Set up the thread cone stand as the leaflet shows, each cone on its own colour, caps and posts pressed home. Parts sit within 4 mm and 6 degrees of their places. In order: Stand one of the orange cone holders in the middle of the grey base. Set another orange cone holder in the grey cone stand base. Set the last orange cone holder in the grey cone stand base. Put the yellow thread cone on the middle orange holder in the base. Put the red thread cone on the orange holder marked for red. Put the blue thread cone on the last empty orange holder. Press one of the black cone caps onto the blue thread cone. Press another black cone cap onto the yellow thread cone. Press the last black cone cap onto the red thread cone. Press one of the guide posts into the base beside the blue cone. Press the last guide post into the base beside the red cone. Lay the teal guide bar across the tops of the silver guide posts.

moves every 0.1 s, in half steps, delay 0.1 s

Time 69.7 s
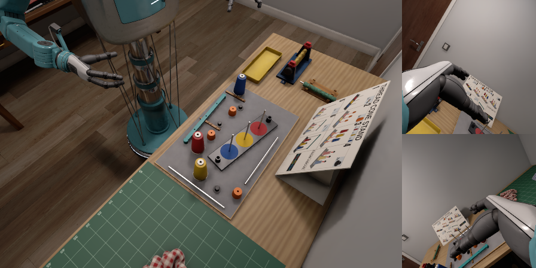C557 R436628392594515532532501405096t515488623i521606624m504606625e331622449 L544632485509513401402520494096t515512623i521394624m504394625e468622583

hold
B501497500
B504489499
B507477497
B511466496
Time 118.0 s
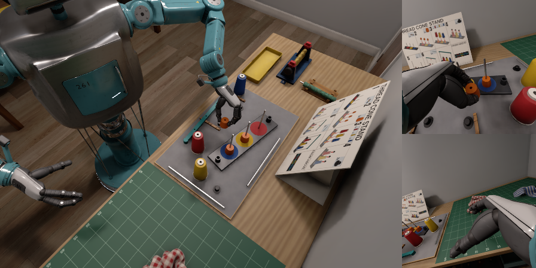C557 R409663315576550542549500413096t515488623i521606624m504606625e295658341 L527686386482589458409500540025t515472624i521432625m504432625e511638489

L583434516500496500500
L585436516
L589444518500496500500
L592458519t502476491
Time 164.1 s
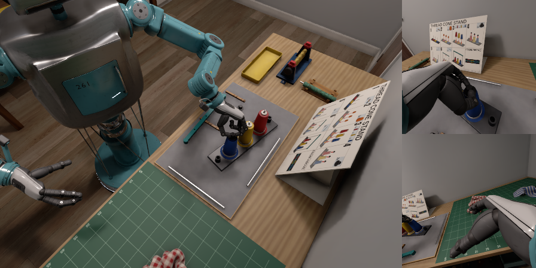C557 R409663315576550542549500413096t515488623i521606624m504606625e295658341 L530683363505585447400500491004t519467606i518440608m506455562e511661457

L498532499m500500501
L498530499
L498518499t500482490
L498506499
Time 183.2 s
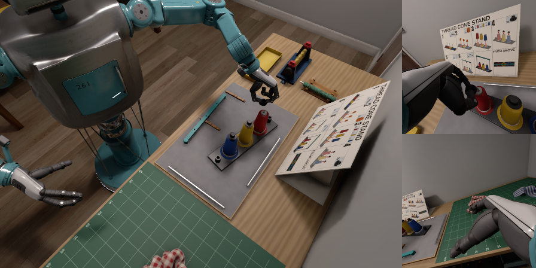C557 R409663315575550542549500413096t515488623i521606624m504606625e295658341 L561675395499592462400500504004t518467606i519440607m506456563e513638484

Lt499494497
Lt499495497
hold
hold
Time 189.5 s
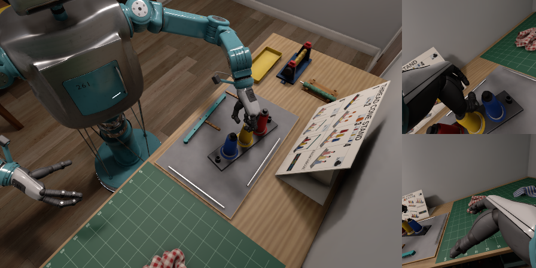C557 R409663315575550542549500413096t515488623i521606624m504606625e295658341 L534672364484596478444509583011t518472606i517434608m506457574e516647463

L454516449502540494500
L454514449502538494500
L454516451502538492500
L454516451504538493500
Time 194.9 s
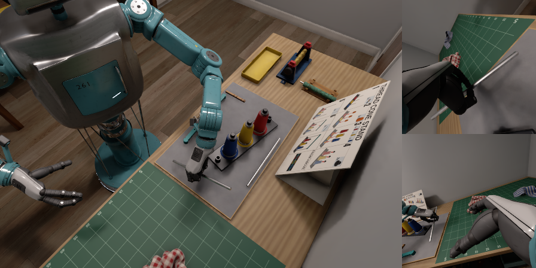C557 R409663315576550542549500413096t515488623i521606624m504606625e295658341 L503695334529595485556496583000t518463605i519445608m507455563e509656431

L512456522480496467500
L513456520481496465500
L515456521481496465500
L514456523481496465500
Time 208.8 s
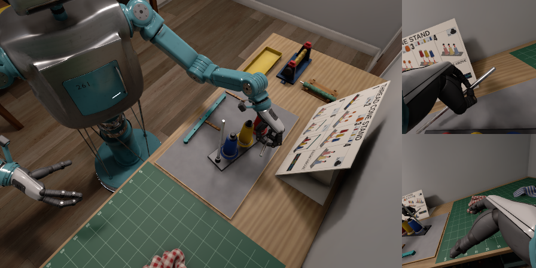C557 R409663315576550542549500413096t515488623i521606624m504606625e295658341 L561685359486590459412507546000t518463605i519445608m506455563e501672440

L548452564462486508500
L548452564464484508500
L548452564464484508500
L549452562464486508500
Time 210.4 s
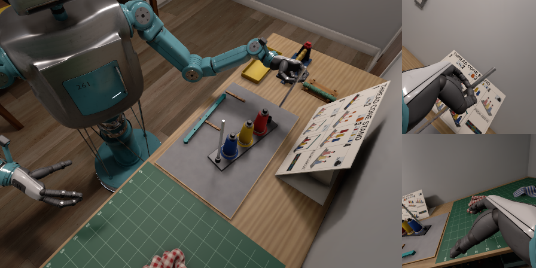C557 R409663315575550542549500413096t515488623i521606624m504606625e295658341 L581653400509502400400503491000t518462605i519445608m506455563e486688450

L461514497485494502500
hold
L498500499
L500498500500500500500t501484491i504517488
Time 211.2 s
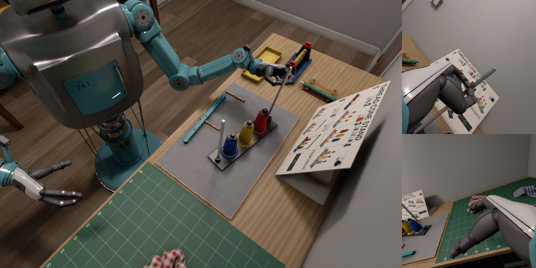C557 R409663315575550542549500413096t515488623i521606624m504606625e295658341 L575655399513493401401501487000t518462606i519445608m506455563e479692448

L501518498
L501518498499500498500
L500518500
L500518500
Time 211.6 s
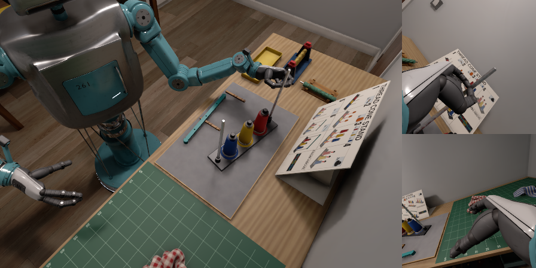C557 R409663315575550542549500413096t515488623i521606624m504606625e295658341 L575658399513490401401504487000t518462606i519445608m506455563e478692448

hold
hold
hold
L500514500
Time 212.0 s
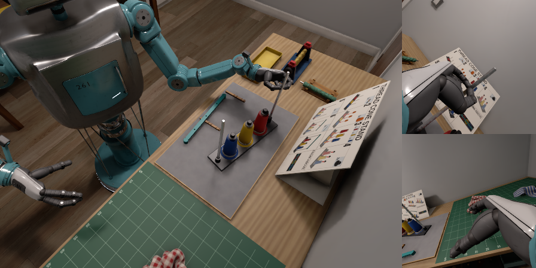C557 R409663315575550542549500413096t515488623i521606624m504606625e295658341 L575660399513490401401504487000t518462606i519445608m506455563e477693448

L500524500
L500528500e494504515
L500522500e494504519
L500520500e496502513
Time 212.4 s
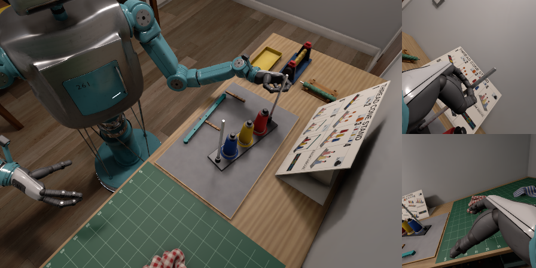C557 R409663315575550542549500413096t515488623i521606624m504606625e295658341 L575664399513490401401504487000t518462606i519445608m506455563e476693449

L500524500
L501524498
Lt500485491i504517487
Lt501484489i504516488
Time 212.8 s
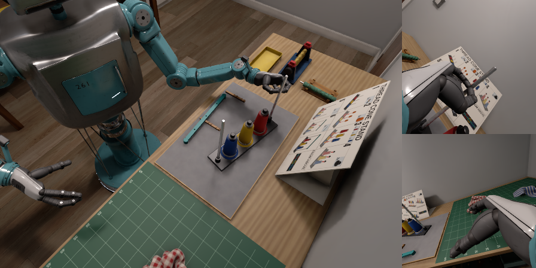C557 R409663315576550542549500413096t515488623i521606624m504606625e295658341 L575665399513489401401505487000t520462606i519445608m506455563e476693451

hold
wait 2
L500506500
L500494500
L501492498
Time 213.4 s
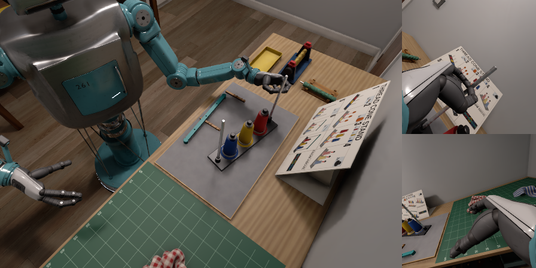C557 R409663315576550542549500413096t515488623i521606624m504606625e295658341 L575665399513490401401505487000t521462606i519445608m506455563e476693451

hold
L498494499
hold
hold
L500498500
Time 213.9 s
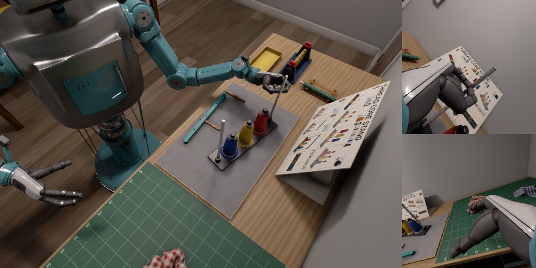C557 R410663315575550542549500413096t515488623i521606624m504606625e295658341 L575665399513490401401504487000t519462605i519445608m506455563e476693451

L500502500t501488493i503513492
Lt500496498i501505498
Lt500501500i500499500
Lt500501500
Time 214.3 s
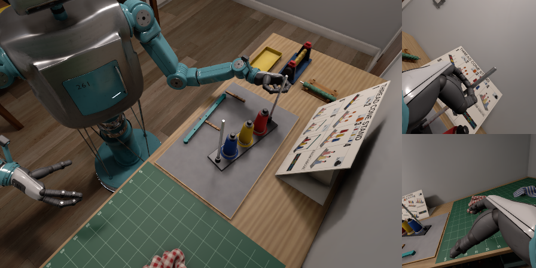C557 R409663315575550542549500413096t515488623i521606624m504606625e295658341 L575665399513490401401504487000t519463606i519444608m506455563e476693451

Lt500502500i500498500
Lt500502500i500498500
Lt500504501i499497499
Lt500504500i499497499
Lt500502500i500497500m500500501
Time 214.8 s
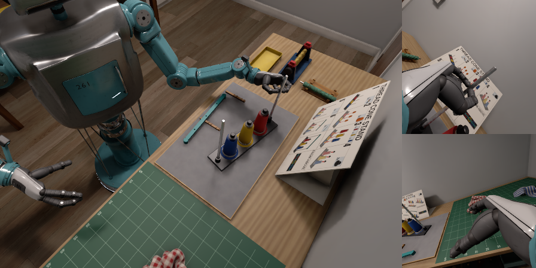C557 R409663315576550542549500413096t515488623i521606624m504606625e295658341 L575665399512490401401504487002t519466606i518441608m506455563e476693451

Lt499500500m500501505
Lm500502507
Lm500501507
Lm500500506
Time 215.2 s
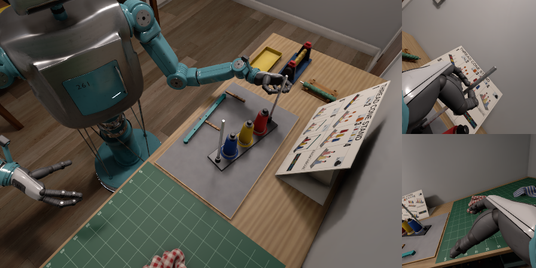C557 R409663315576550542549500413096t515488623i521606624m504606625e295658341 L575665399513490401401504487005t519467606i518438608m506457567e476693451

Lm500499504
Lt499501500
Lm500500502
L499498504t499503500i499497500
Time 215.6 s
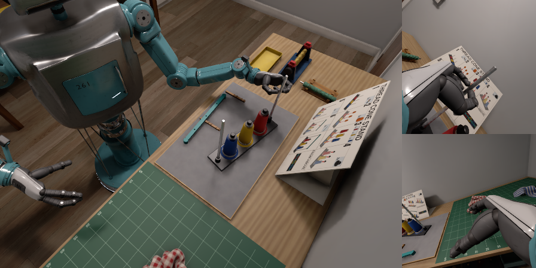C557 R409663315576550542549500413096t515488623i521606624m504606625e295658341 L575665399513490401401504487005t518468606i518438608m506456573e476693451

L499498510
L497496518t500505501i499495500
L498494522
L492494535502502499500t500503500
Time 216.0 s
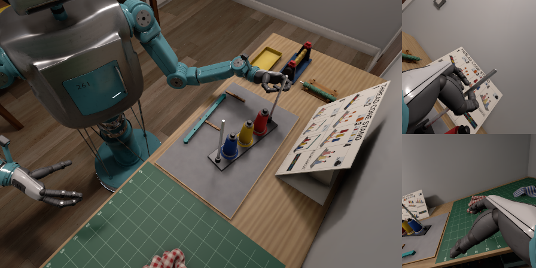C557 R409663315575550542549500413096t515488623i521606624m504606625e295658341 L574665402513490401401504487011t517472606i517434608m506457574e476693452

L482494555507504498500
L467500555515506498500
L455514533526512495500
L447528512533516493500
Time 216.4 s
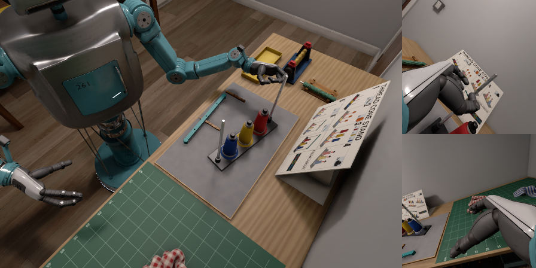C557 R409663315575550542549500413096t515488623i521606624m504606625e295658341 L569665411509498400401506491014t517474606i517432608m506457574e474694460

L445532503533518493500
L446532501533518493500t500501500i500499500
L446530501535518494500
L446530501535516494500
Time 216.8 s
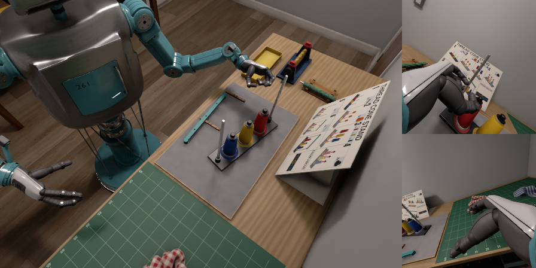C557 R409663315576550542549500413096t515488623i521606624m504606625e295658341 L558672412498522403401512505014t517474606i517432608m506457574e470694471

L444530500535516494500
L444532500535518494500
L446532501536518492500
L446532501535518494500e487492532
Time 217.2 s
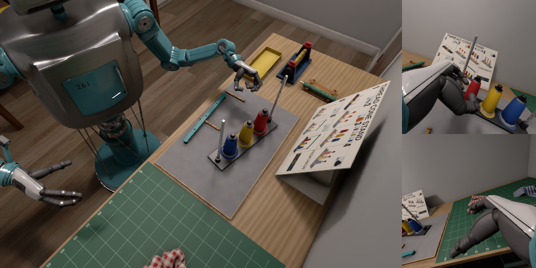C557 R409663315576550542549500413096t515488623i521606624m504606625e295658341 L546680413488547412403514520015t517474606i517432608m506457574e466693480

L444532500535518494500
L444532498533518493500
L444532498533516493500
L444532498535516494500t500501500i500499500
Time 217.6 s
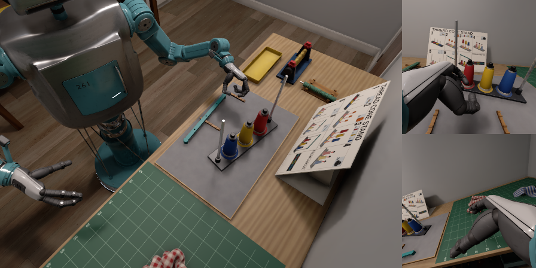C557 R409663315575550542549500413096t515488623i521606624m504606625e295658341 L534687414482568428407512535015t517474606i517431608m506457574e463691487

L444532498535516494500
L442532498535518494500
L442532498535518494500
L447530497533516493500t500501500
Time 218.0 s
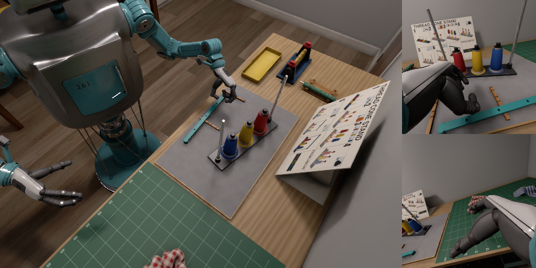C557 R409663315576550542549500413096t515488623i521606624m504606625e295658341 L521695414479584451413506548016t518475606i517431608m506457574e462689493

L452528499531514494500
L465520498522510496500
L482510499t499500500
L496502499502502501500
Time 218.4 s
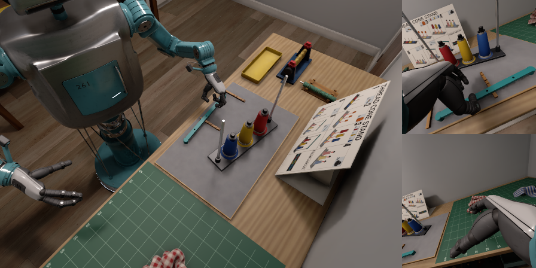C557 R409663315576550542549500413096t515488623i521606624m504606625e295658341 L513700414479593469417500556017t518476606i517431608m506457574e463686496

hold
hold
L500500500
L499504498
L490522485
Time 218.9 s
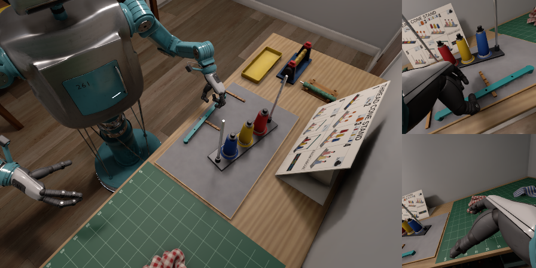C557 R409663315576550542549500413096t515488623i521606624m504606625e295658341 L513700414478593469418500557017t517476606i517431608m506457574e463686496

L481540472
L478544469
L481540472
L486536477t500498500i500503499m500500499
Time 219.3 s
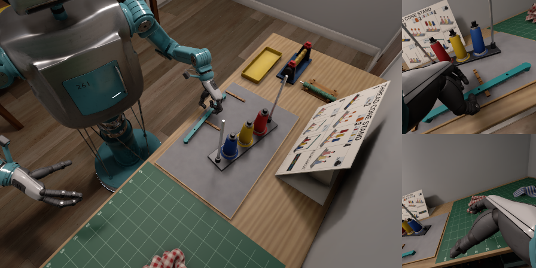C557 R409663315575550542549500413096t515488623i521606624m504606625e295658341 L509707410478593469418499557017t517476606i517431608m506457574e460689493

L490528483i500501500m499500500
L494516492t500497499i500503499m500500499
Lt501500500i500500501m500500501
Li500499500m500500501
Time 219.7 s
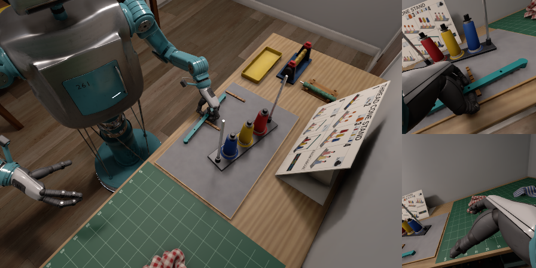C557 R409663315575550542549500413096t515488623i521606624m504606625e295658341 L507712406479593469418500557014t517474606i517432608m506457574e457691491

Lt500499500i500502500
L500502500t500496500i501505500
Lt500496500
Lt500496500i500505500
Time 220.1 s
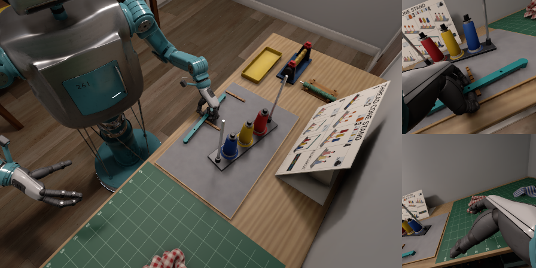C557 R409663315576550542549500413096t515488623i521606624m504606625e295658341 L507712406479593469418500557010t517472606i518435608m506457574e457691491

Li500505500
Li500505500
Lt500498500i501505500
Lt501499499i501503498
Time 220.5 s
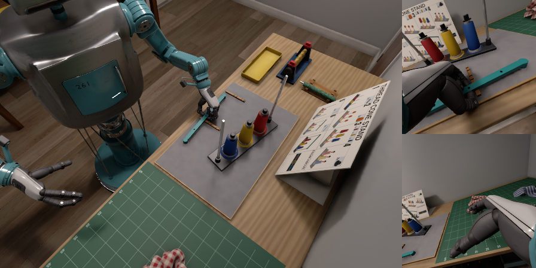C557 R409663315576550542549500413096t515488623i521606624m504606625e295658341 L507712406479593469418500557005t517469606i518440608m506457573e457691491

Lt501491496i502509494m500499498
Lt502485492i503515490m500500497
Lt502485492m500500497
Lt501489494i502511493m500500497
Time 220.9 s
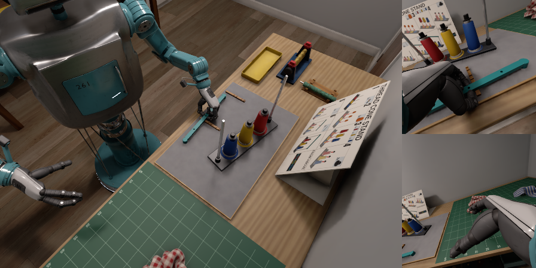C557 R409663315576550542549500413096t515488623i521606624m504606625e295658341 L507713406478593469418500557003t518467606i518441608m506457571e457691491

Lt501494497i502508496m500500497
Lt500495497i501507496m500500497
Lm500500497
Lm500500497
L501488498
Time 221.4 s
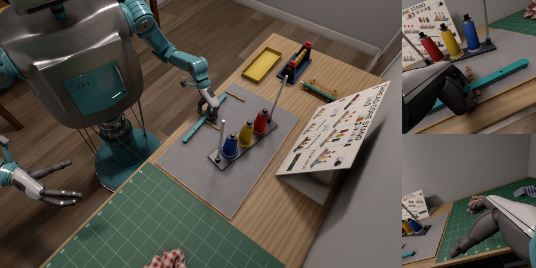C557 R409663315576550542549500413096t515488623i521606624m504606625e295658341 L507713406478593469418500557003t518467606i518441608m506457567e457691491

L503462497m500500497
L513436491500504500500
L528416481500506500500
L539406472500508500500t501494497i502510495m500498499
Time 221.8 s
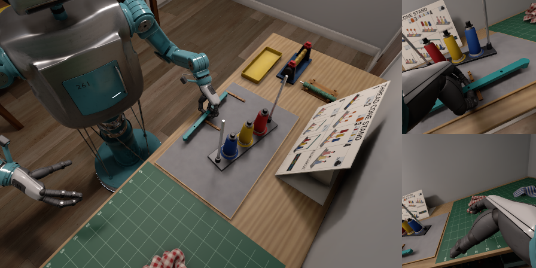C557 R409663315576550542549500413096t515488623i521606624m504606625e295658341 L508706406478593469418500557003t518467606i518440608m506456564e462690490

L543402467500508500500t501492495i502512493
L542404469500508500500t501490494i503513492
L544404469500508500500t501488493i503515491
L544404469500508500500t501486492i503516489e591450445
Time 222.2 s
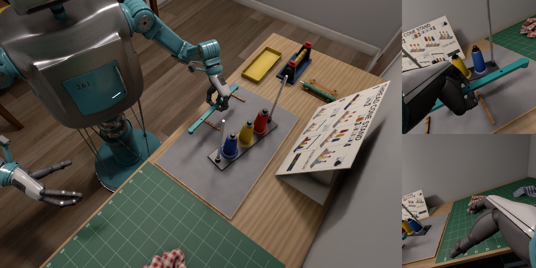C557 R409663315576550542549500413096t515488623i521606624m504606625e295658341 L518683399476593471422499562004t518466605i520440608m506455563e488682479

L543404467500508500500t502485492i501517488e583444443
L543404467500508500500t502483491i502520488e576438445
L542402469500508500500e574420459
L542402469498508499500e567412470
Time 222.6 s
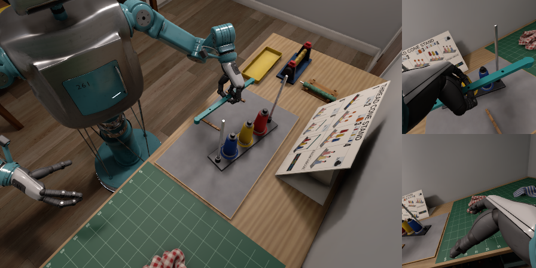C557 R409663315576550542549500413096t515488623i521606624m504606625e295658341 L526666393475593473425499566003t517466606i519441608m506455563e501673470

L542402469498508499500e556412464
L548408464498510499500e547412460
L556420458498510499500e538420449
L560448457498508499500
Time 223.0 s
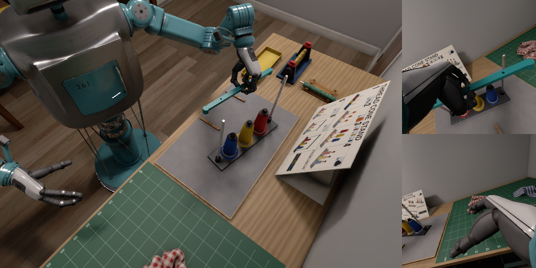C557 R409663315576550542549500413096t515488623i521606624m504606625e295658341 L535646386473593475430499571003t516466606i518441609m506455563e514654462

L556488458498506499500
L541512468498504499500
L519512485
Lt504484491i504518488
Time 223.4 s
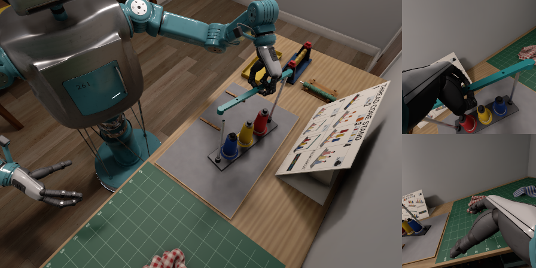C557 R409663315575550542549500413096t515488623i521606624m504606625e295658341 L546641378471593476433498575003t516466606i518441609m506455563e517646452

L498500499501500498500t503488494i503514491m500500499
Lt503493496i502510494
hold
L500502500500498500500
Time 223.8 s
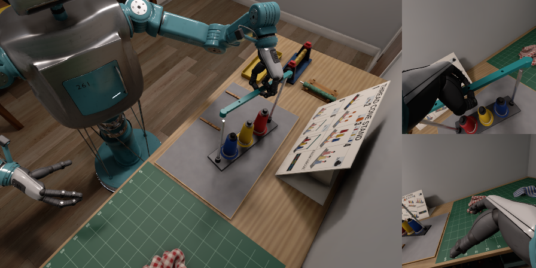C557 R409663315575550542549500413096t515488623i521606624m504606625e295658341 L546641377471593476434499575003t517467606i518441609m506455562e517646452

L500504500507494496500m500500501
L499508502513488491500
hold
L500502500505496497500
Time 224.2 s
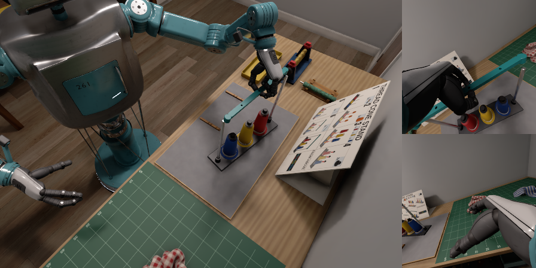C557 R409663315575550542549500413096t515488623i521606624m504606625e295658341 L546642377475595479430497572004t519467606i518441609m506455562e517646452

hold
hold
hold
L500498500497508497500
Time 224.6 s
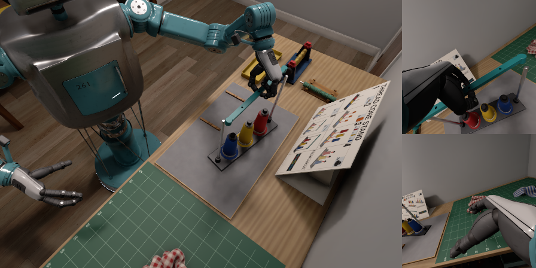C557 R409663315575550542549500413096t515488623i521606624m504606625e295658341 L546643378477595481429497570004t519467606i518441609m506455563e517645451

L500498500493516494500
L501500502492518493500
L500500500493516494500
L500500500
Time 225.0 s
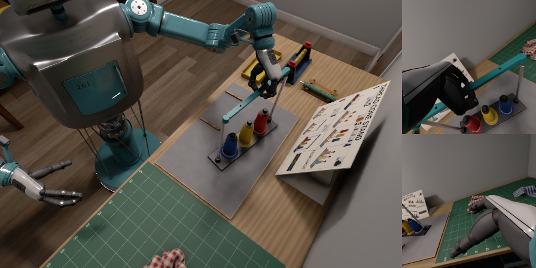C557 R409663315575550542549500413096t515488623i521606624m504606625e295658341 L546643377478595479435502576004t519467606i518441609m506455563e517646453

L500498500499504498500
L500500500
Lt499493497
hold
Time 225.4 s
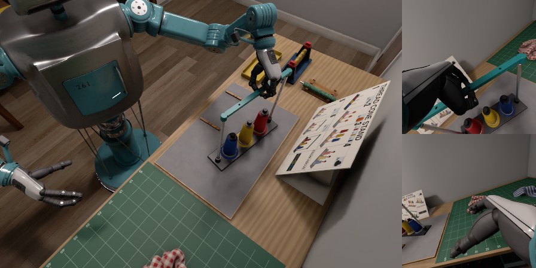C557 R409663315575550542549500413096t515488623i521606624m504606625e295658341 L546643378479595479439504579004t519467606i518441609m506455563e517647453

L500504500
L500514500501498502500
L502520501
L500522500501500502500
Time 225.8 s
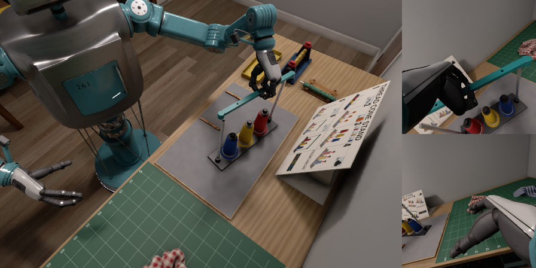C557 R409663315576550542549500413096t515488623i521606624m504606625e295658341 L546644377479595479438504579004t517467606i518441609m506455563e516647454

L500516500
hold
hold
hold
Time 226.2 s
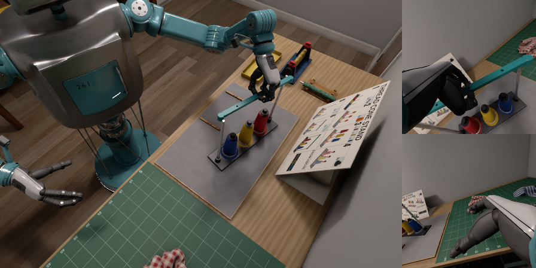C557 R409663315575550542549500413096t515488623i521606624m504606625e295658341 L546647377478595479438503579004t517467606i518442608m506455563e516649454

L500496500504492501500
L500494500510484503500
L498498499510486503500
L498502499506490500500t502492496
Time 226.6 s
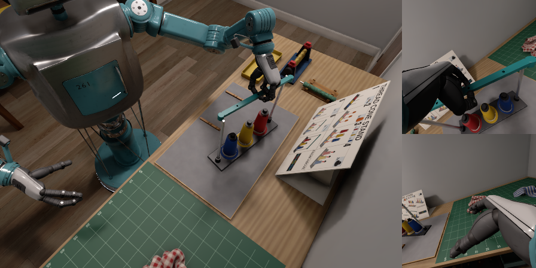C557 R409663315575550542549500413096t515488623i521606624m504606625e295658341 L546646378478596482433499574004t516467606i518442608m506455563e516648453

hold
Lt503490495i502511493
Lt503488494i503513492
Lt503487493i503515491
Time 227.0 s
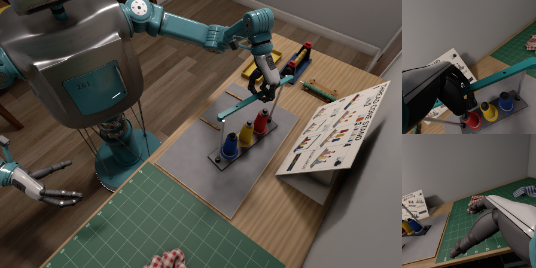C557 R409663315575550542549500413096t515488623i521606624m504606625e295658341 L546647378479596483431498572004t516467606i518442608m506455563e516647453

Lt504485492i504516490
L500498500501494502500t504482490i504518488
L500496500505486504500
L500496500507484504500
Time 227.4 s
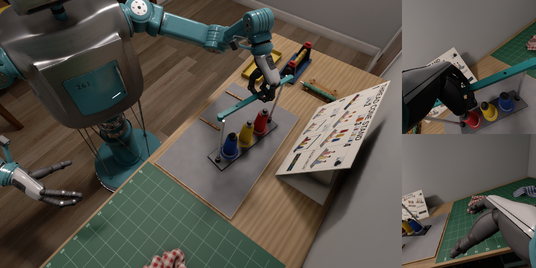C557 R409663315575550542549500413096t515488623i521606624m504606625e295658341 L546647378478596483429496571003t516467607i518442608m506455563e516647453

L500500500506488502500t505482489
L500504500504492501500
hold
hold
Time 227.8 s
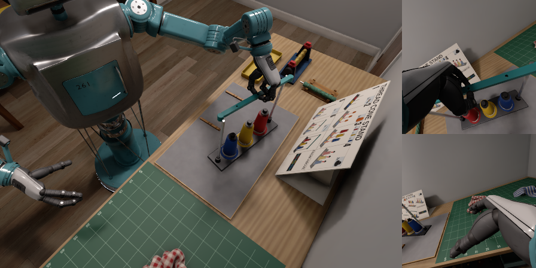C557 R409663315575550542549500413096t515488623i521606624m504606625e295658341 L546647378478596485424493565003t515467607i518442608m506455563e517646451

hold
L500498500503490503500
L498496499507484504500
L499498498507484504500
L500504500505488504500
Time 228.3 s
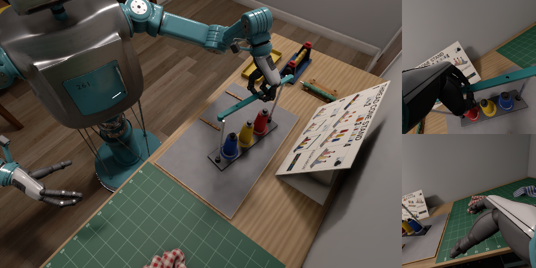C557 R409663315575550542549500413096t515488623i521606624m504606625e295658341 L546647378477596487421489560003t514467607i518442607m506455563e517645449

hold
hold
L500500500t508481488i504517490
hold
hold
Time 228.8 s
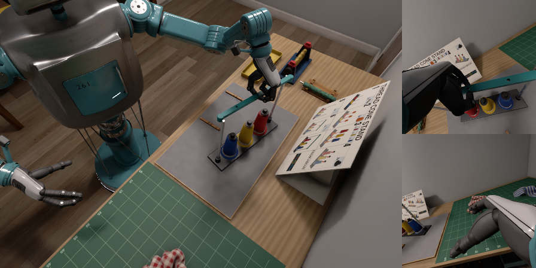C557 R409663315576550542549500413096t515488623i521606624m504606625e295658341 L546647378476596488419487557003t514467607i518442607m506455563e517645448

L500498500503490503500e504486501
L500496500507484506500e507474498
L500496500508484509500
L500500500505488506500e503484497
